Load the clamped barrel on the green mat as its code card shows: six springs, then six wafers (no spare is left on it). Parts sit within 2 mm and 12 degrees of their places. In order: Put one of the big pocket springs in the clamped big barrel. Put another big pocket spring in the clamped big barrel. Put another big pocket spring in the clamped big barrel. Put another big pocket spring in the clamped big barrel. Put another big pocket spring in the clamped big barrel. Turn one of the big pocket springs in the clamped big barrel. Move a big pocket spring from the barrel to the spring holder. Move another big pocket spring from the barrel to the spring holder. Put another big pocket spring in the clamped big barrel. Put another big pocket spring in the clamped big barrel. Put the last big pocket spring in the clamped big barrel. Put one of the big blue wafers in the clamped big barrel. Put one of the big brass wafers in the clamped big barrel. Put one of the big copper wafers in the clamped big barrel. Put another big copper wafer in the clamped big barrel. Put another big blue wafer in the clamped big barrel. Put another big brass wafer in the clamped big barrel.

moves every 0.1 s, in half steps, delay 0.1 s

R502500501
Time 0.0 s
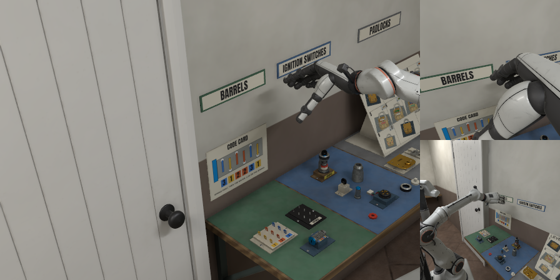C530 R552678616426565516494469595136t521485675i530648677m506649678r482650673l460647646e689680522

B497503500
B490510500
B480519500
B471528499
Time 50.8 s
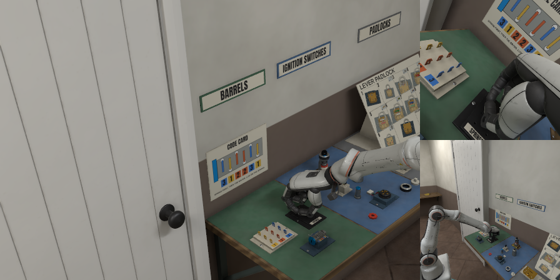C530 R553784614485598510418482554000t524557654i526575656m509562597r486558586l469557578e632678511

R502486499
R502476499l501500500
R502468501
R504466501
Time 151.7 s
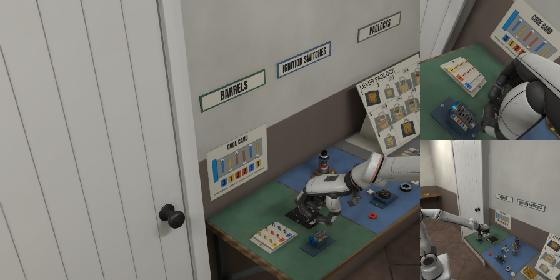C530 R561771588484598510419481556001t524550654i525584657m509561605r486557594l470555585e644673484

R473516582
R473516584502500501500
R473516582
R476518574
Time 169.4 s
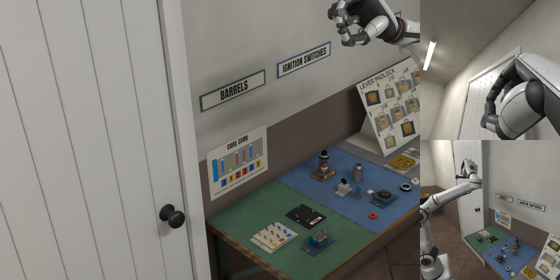C530 R566603545421516441469406516000t524557655i526574657m510562596r486559586l470557577e642673492

R502514501501502496500
R503532505502504492500
R503552509504508487500
R502568513503510482500
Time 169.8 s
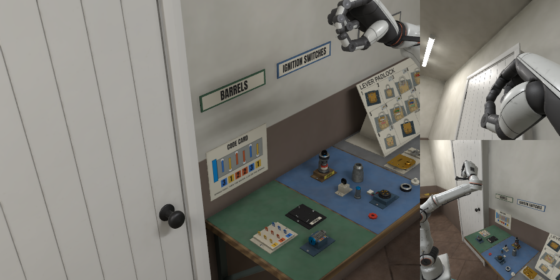C530 R566608546420519443466407516000t524557655i526574657m510562596r486559586l470557577e643673491

R504582514504512478500
R503592518507514475500
R503596518508512473500
R501594517506512473500
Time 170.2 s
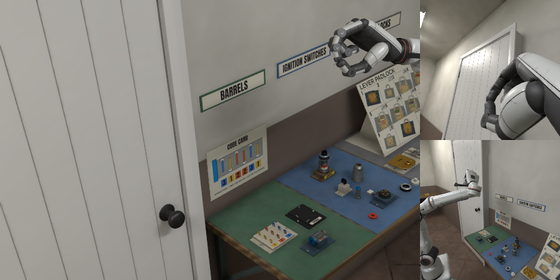C530 R566628550419533452454413518000t524557655i526574657m510562596r486559586l470557577e644673484

R501596519506514473500
R501594517506514473500
R501596519506512473500
R501596517508512473500
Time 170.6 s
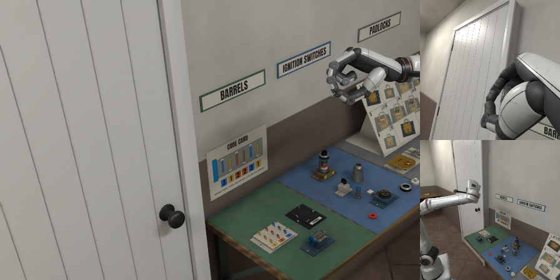C530 R566650555422549462441423522000t524557655i526574657m510562596r486559586l470557577e644673478

R501598519508514473500
R501594517506514473500
R499594518506514473500
R499596518506514475500
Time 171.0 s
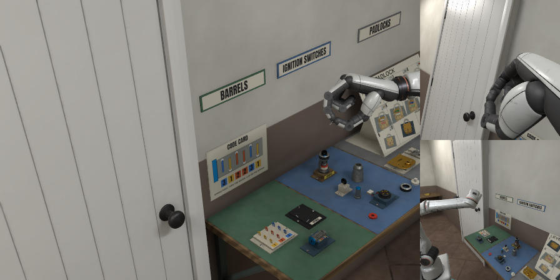C530 R566673560429565472429434526000t524557655i526574657m510562596r486559586l470557577e645674474

R499598518506514475500
R501598519507514475500
R499594516507514475500
R499596516506516475500
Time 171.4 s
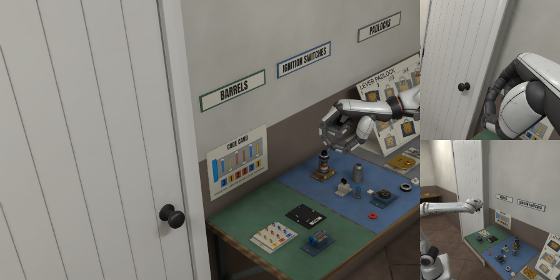C530 R566695565440578482421447531000t524557655i526574657m510562596r486559586l470557577e646674470

R499596518506516475500
R499596518507514475500
R499598518508514473500
R498598520507516475500
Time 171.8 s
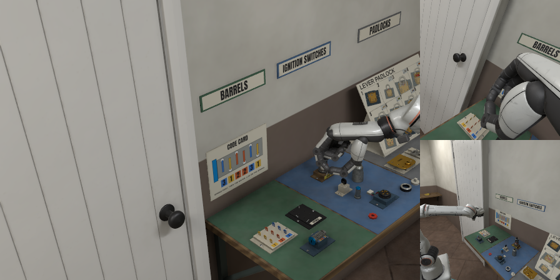C530 R567721570457590491416463540000t524557655i526574657m510562596r486559586l470557577e648675467

R496598520507516477500
R497598518507516477500
R497598518507514477500
R497598516506514479500
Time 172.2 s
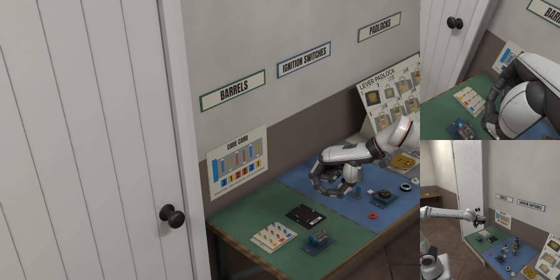C530 R567740574471596497415475547000t524557655i526574657m510562596r486559586l470557577e649675468

R498598514506512481500
R498596512507510485500
R498586508505506491500
R499572504504504495500
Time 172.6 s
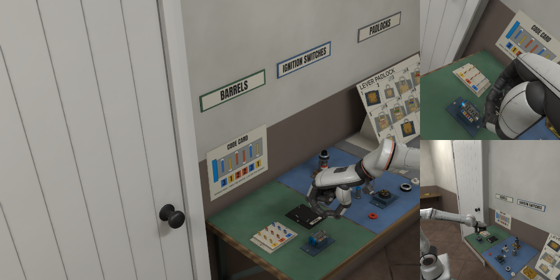C530 R567764578484599502417486553000t524557655i526574657m510562596r486559586l470557577e649674474

R499552502
R502534501
R502522501
R500516500500502500500
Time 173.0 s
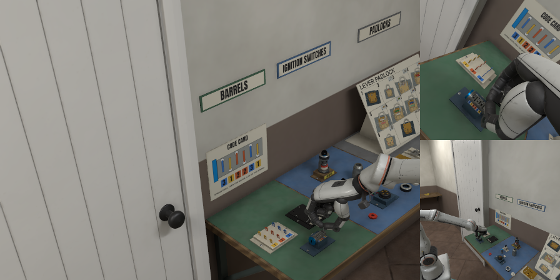C530 R567773578485599503417486554000t524557655i526574657m510562596r486559586l470557577e648674477

R501508498
R501502498
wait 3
R500500500
hold
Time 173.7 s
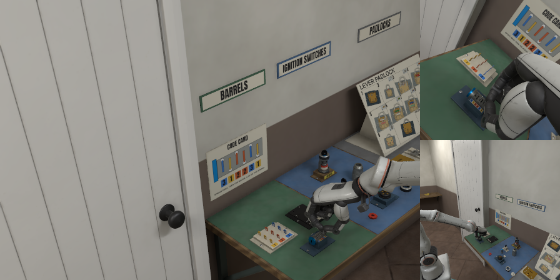C530 R566775578486599503417486555000t524557655i526574657m510562596r486559586l470557577e647673478

R501502498
hold
hold
R502498501
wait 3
R502502501
hold
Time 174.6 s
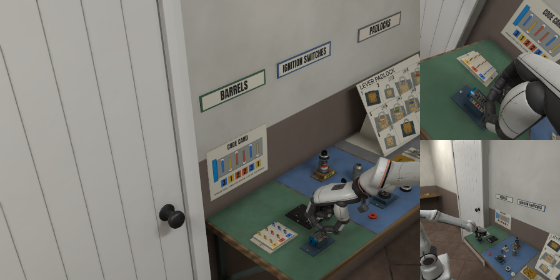C530 R566775578486599503417486555000t524557655i526574657m510562596r486559586l470557577e647673478

R501502498
R501502498
R502504501
R502504501
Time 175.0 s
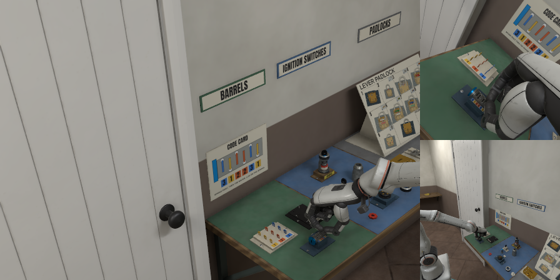C530 R566776578486599503417486555000t524557655i526574657m510562596r486559586l470557577e647673478

R500504500
hold
hold
R502500499t501502499
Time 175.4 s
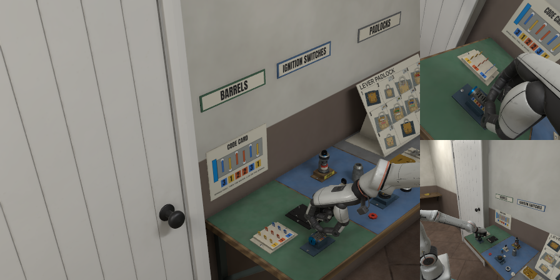C530 R566777578486599503417486555000t524557655i527574657m510562596r486559586l470557577e647673479

hold
hold
hold
hold
